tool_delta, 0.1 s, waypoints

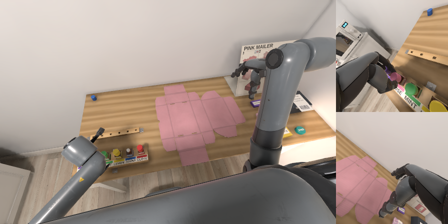R 291 390 387, 0 100 0, -21 0 98, 96, tips 17 -13 122, 29 106 123, 6 107 125, -18 107 121. L -345 618 179, 8 100 -3, 95 -9 -29, 9, tips 15 -28 123, 25 -63 124, 6 -44 68, -13 -40 59. Base. Camera 711, 0 83 55, 100 0 0

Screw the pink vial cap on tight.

R500500500 L500499500499495557491t505483496i498517493m500500497r500499498 B500500500
